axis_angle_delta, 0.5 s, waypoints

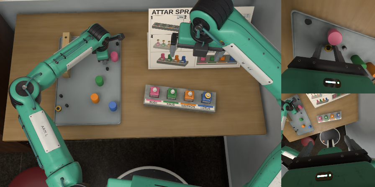R 490 -45 561, 0 1 -100, 0 -100 -1, 110. L 698 295 19, 0 0 -100, -97 -25 0, 42. Base. Camera 101 60 1344, 32 3 -95, 11 -99 0

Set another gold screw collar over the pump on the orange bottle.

right position: 0.0 0.0 0.0; rotation: -0.84 0.54 -0.03 0.5
left position: 0.0 0.0 0.2; rotation: 0.51 0.65 -0.56 0.1; gripper: 1.4
base: 0.0 0.0 0.0
